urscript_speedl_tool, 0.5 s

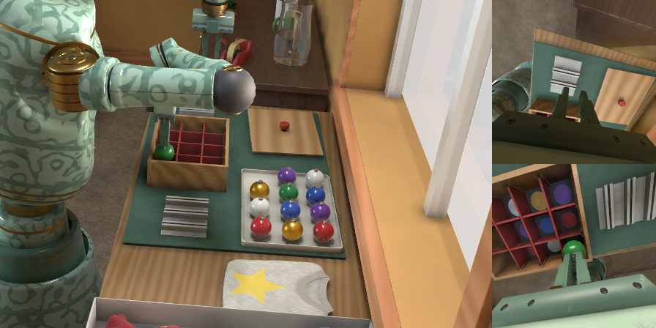R -114 883 1577, 0 100 0, 1 0 -100, 9. L -23 809 1946, 0 100 0, 100 0 1, 20. Base. Camera 1768, 5 51 86, 100 -9 0

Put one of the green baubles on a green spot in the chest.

speedl(in_tool([0.000, 0.000, 0.089, 0.00, 0.00, 0.00]), a=5) # right
rq_move(238) # right
speedl(in_tool([0.000, 0.000, 0.000, 0.00, 0.00, 0.00]), a=5) # left
rq_move(208) # left
set_base([0.000, 0.000, 0.000])
